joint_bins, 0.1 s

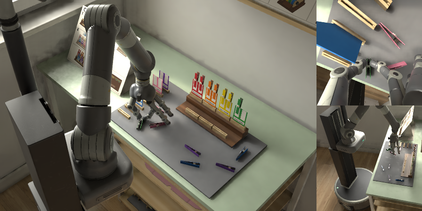R joints -53 40 -15 113 3 43 64, 411 293 33, -9 -11 -99, 69 -72 1, 6, tips 0 -18 176, 30 121 160, 0 11 177, -30 122 159. Torso joints 731. Base. Camera -231 -852 1361, 38 61 -69, 84 -54 0

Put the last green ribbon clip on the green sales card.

129 125 128 129 127 129 127 0 128 128 128 128 126 130 128 128 128 128 126 130 128 128 128 128
